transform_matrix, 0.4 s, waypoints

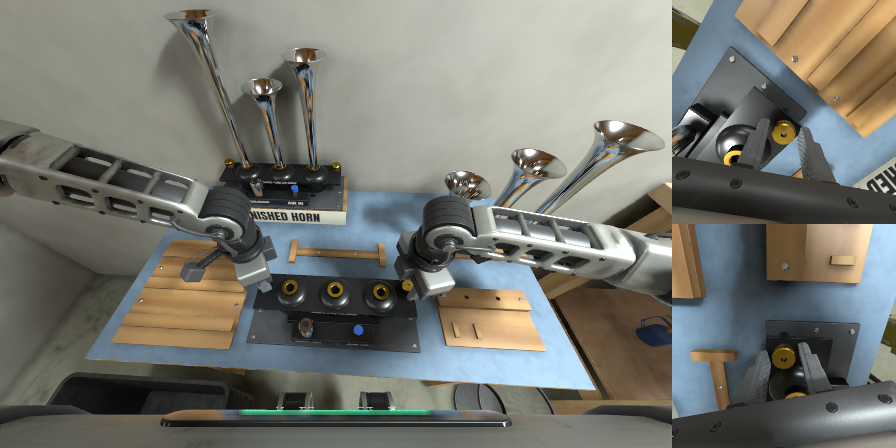R 308 -153 65, 0 0 -100, -98 -21 0, 34. L 324 157 66, 0 0 -100, 90 43 0, 34. Base. Head 0 52. Camera 115 0 516, 62 0 -78, 0 -100 0
right matrix: 0.214 -0.977 -0.002 0.308 -0.977 -0.214 0.000 -0.153 -0.001 0.002 -1.000 0.065; gripper: 0.034
left matrix: -0.427 0.904 0.000 0.324 0.904 0.427 0.001 0.157 0.001 0.000 -1.000 0.066; gripper: 0.034
base: 0.000 0.000 0.000
head: 0.000 0.900

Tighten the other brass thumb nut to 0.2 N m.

right matrix: 0.417 -0.909 -0.002 0.309 -0.909 -0.417 0.000 -0.153 0.000 0.002 -1.000 0.065
left matrix: -0.611 0.791 -0.001 0.324 0.791 0.611 0.000 0.156 0.001 -0.001 -1.000 0.067; gripper: 0.040
